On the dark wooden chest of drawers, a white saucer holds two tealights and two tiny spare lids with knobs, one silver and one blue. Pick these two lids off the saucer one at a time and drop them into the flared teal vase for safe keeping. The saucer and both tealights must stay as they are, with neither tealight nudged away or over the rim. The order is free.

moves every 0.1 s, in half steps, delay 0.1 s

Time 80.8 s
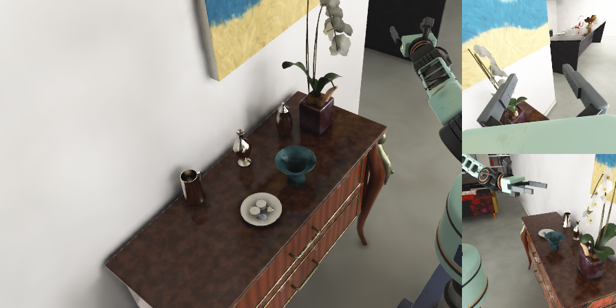C546 R610702572500507600600499500080e600675421

hold
R489500495498498500500
R474502485496496499500
R446510471493492495500
R419520455489490493500
R397534441484486490500
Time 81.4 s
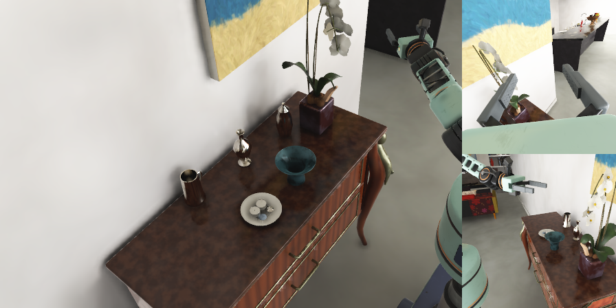C546 R603703569497510599600497504080e601677417

R382546433480482489500
R375558428476478487500
R375566426474474485500
R377574426472472486500
R379580426470472484500
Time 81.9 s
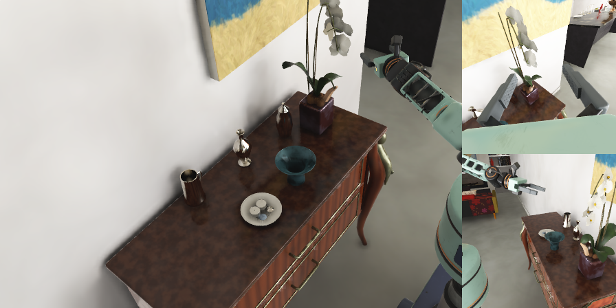C546 R579715555484526595598490519080e607677407

R381586426470470484500
R383590425467470482500
R385594425467468482500
R387596425467468482500
R389598426465468483500
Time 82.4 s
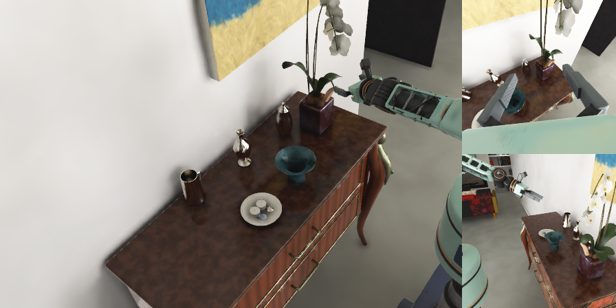C546 R554735539469550581589485543080e614669412

R391600426465468483460e507458580
R395602428465468483460
R397606429465468483460
R399606429467468482500
R404604432468468484460
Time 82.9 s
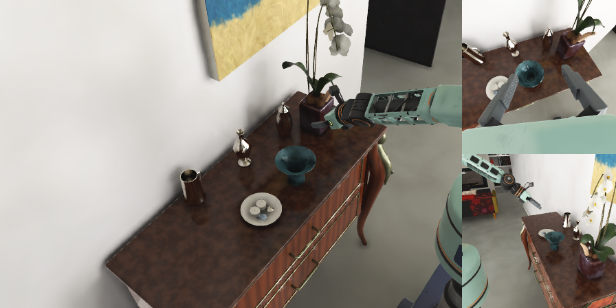C546 R536754526463568563577486562054e613663429

R406604434468470484460e468496619
R408608436470470486500e459508625
R409612438470472486500e451520628
R411614440472474486500e442534625
R413618443472474488500
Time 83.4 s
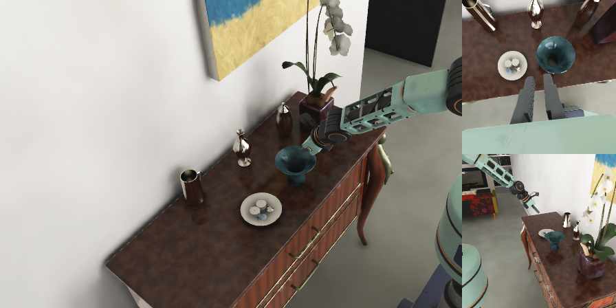C546 R516777512461584538561492579014e603665451

R416622449474476487500
R419624455477480491500e427576601
R422628460483484492500e422588579
R427630470487490496500e419598554
R433632479
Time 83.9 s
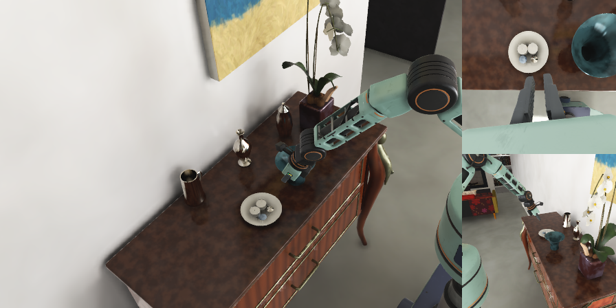C546 R500801503463590523551499586014e589679467

R442624488
R455610494
R467588498
R478566503
R488542504500500500500
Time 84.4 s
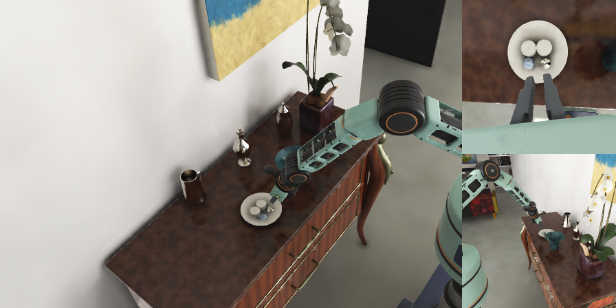C546 R492820502463590522551500586014e577696469

R494522503
hold
hold
hold
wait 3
R499512510
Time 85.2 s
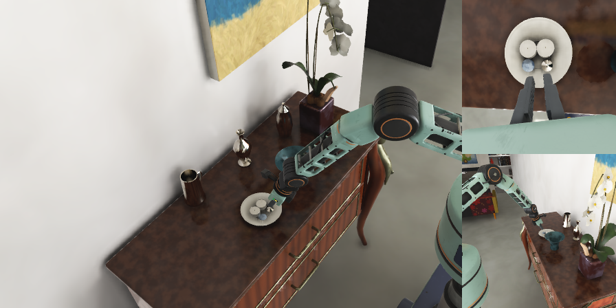C546 R491822502463591522551500586014e575699470

R497522519500502500500
R494536527
R490540528500504500500
R489540526
R491540521
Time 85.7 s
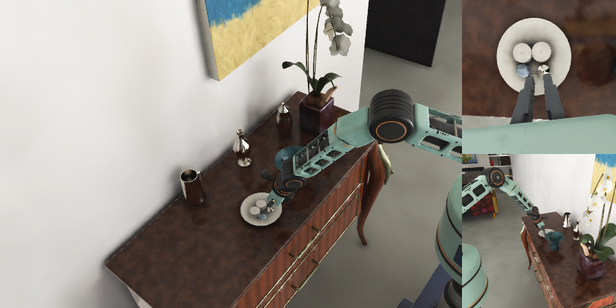C546 R490829507464591522552500585014e573705472

R490536517
R491534511
R493528507
R495524505
R495518505
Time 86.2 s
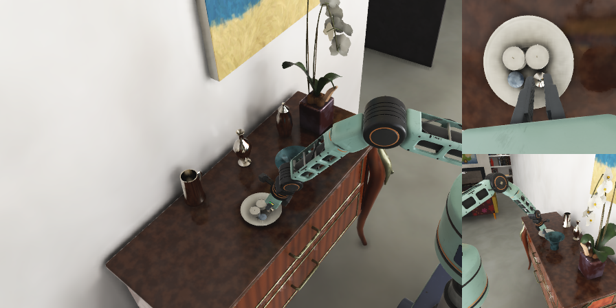C546 R488835509464591522552500585014e571711474

hold
R500508502
hold
R500500500
R500500500500500500486
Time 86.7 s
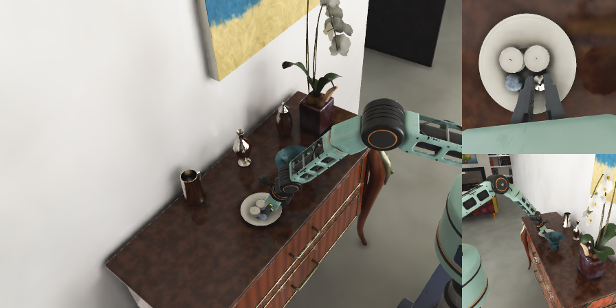C546 R488837509464591522552500585014e570712475

hold
hold
hold
hold
hold
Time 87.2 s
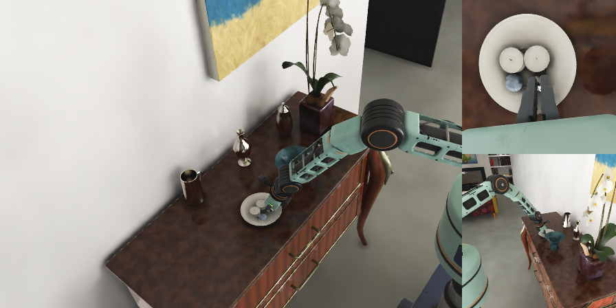C546 R488837509464591522552500585005e570712475

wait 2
R502486500
R502466500
R504436501500502500500
R509412507500504500500
R519390524500510500500
R534380542500514498500e547412506
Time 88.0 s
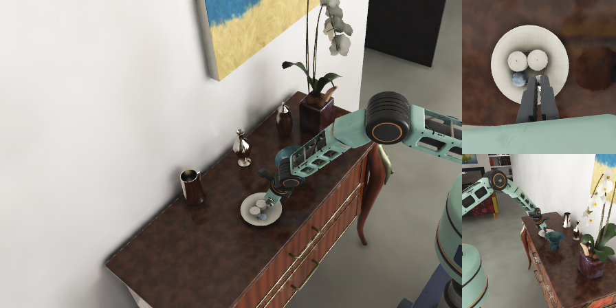C546 R489825510464590523554500584005e574703475

R552386568498520498500e553414517
R569402587498522498500
R581432606498524498500
R588458615500522498500
R589492617500522498500
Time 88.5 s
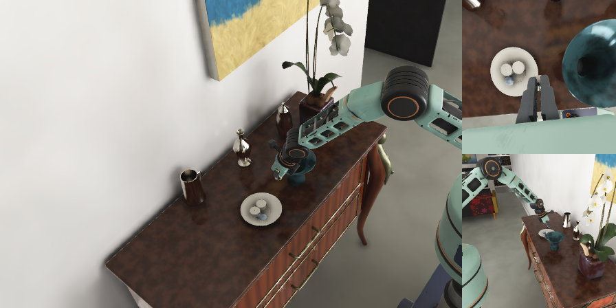C546 R503807529469591527566500575005e584689481

R584516612500518498500
R571542593500514498500
R554556571500510500500
R537558545
R520550526
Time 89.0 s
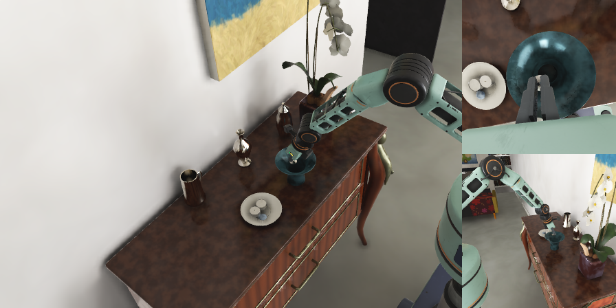C546 R514814544472591530572500569005e587691491

R510532513
R505516505
hold
hold
hold
R500500500500500500510
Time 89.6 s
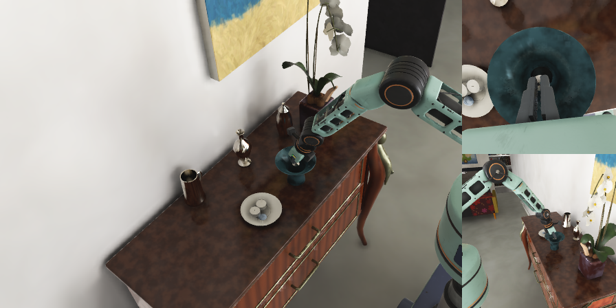C546 R516818546472591530573500569005e586693492

R500500500500500500508
hold
hold
hold
hold
R500496498
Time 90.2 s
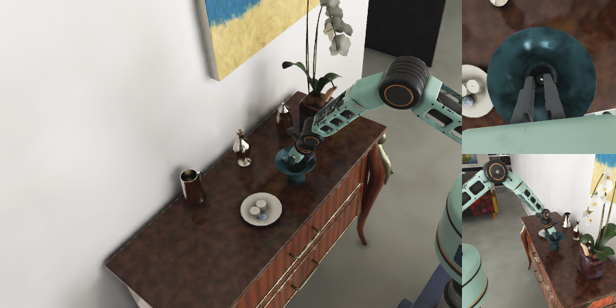C546 R516818546472591530573500569014e586694492

R499482496
R494466487
R481452464500498500500
R465446438500494500500e502468453
R449456410500486500500e494474440
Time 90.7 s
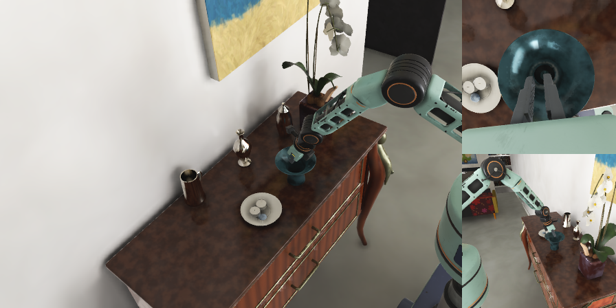C546 R513812542472591530572500569014e587690489

R438468389500480500500
R431488378500476502500
R426502375500474502500
R424518375500472502500
R425530377500472502500
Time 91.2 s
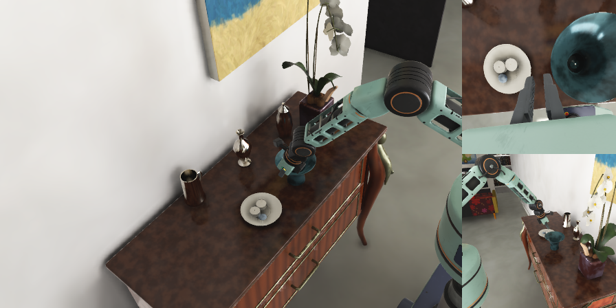C546 R499810516466591524559500581014e583689477

R428544387500474502500
R430552399500478502500
R441560421500484502500
R452560444
R468552470
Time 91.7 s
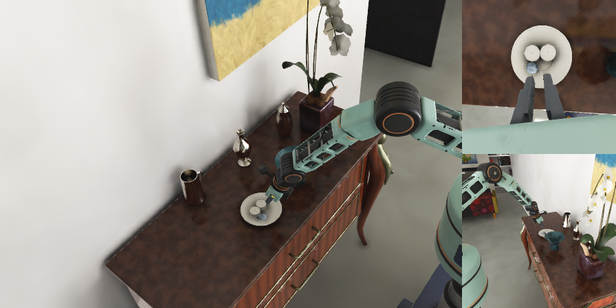C546 R487821499463590520548500587014e575699470

R480540485
hold
R496512499
hold
hold
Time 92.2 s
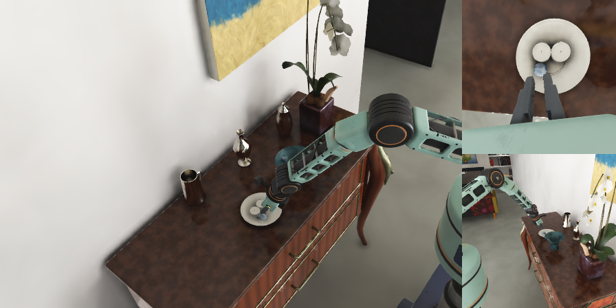C546 R485825498462590520548500588014e573704469

hold
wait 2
R495510505
R489520508
R485532510502500500500
R484536512
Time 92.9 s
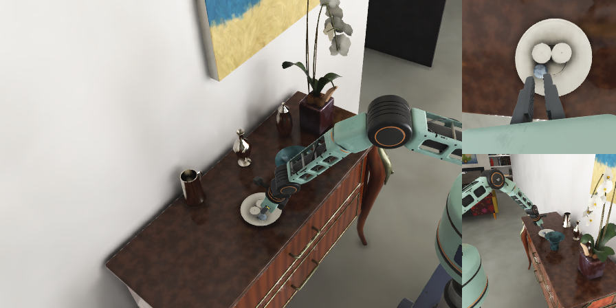C546 R483829499462590521548500588014e571707470

R487534510
R489532508
R491526505
R492524503
R494518503
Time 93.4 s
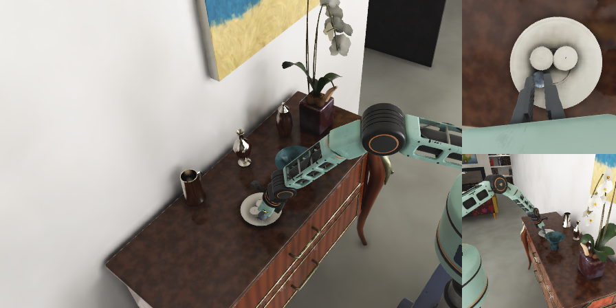C546 R481834500462590521548500588014e569713471

R496512503
hold
R500502500
hold
R500502500500498500493
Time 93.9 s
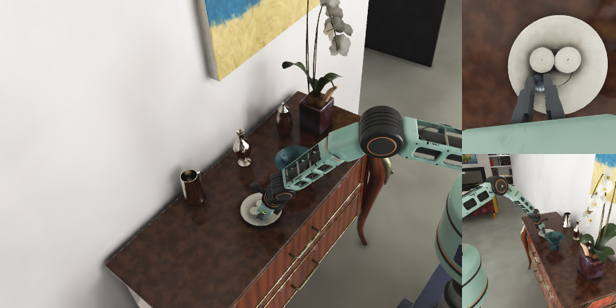C546 R481836501462590521548500588014e569715471

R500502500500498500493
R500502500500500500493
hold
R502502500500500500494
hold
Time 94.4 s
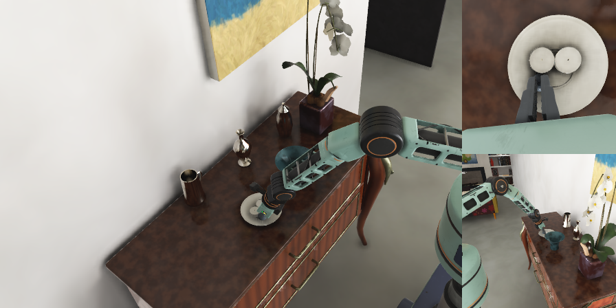C546 R481836501462590521548500588006e569715471

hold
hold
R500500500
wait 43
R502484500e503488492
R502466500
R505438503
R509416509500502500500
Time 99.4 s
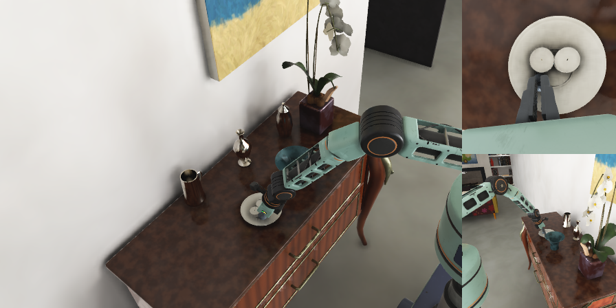C546 R481833501462590521548500588005e570712470

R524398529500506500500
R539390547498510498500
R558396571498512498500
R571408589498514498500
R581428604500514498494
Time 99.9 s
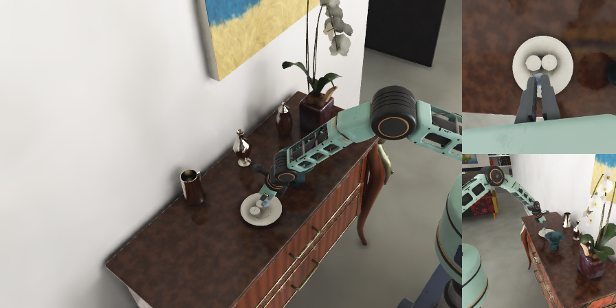C546 R488812510464590522553500585001e578696475

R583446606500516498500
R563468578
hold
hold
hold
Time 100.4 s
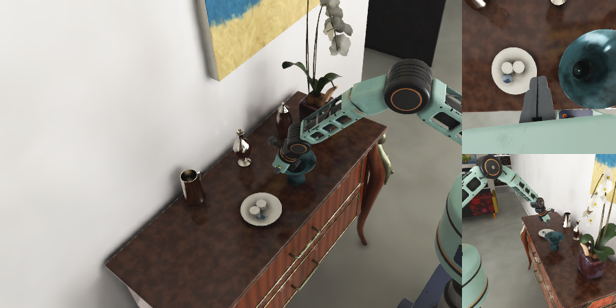C546 R499806524466591525559500581000e585688482

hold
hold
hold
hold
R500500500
